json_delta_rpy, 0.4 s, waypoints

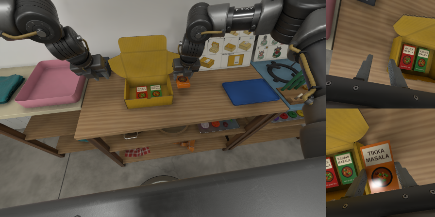R 607 -175 123, 29 0 -96, -2 -100 0, 60. L 597 194 180, 38 -9 -92, -1 -100 9, 35. Base. Head -8 55. Camera 122 -10 570, 57 -8 -82, -14 -99 0

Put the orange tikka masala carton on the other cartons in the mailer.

{"right": {"position": {"x": 13.9, "y": 152.1, "z": -8.0}, "rotation": {"roll": 0.2, "pitch": -0.2, "yaw": 0.1}, "grip": 0.50}, "left": {"position": {"x": -0.1, "y": 0.1, "z": 0.1}}, "base": {"forward": -0.1, "left": 0.0, "turn_left": 0.0}}
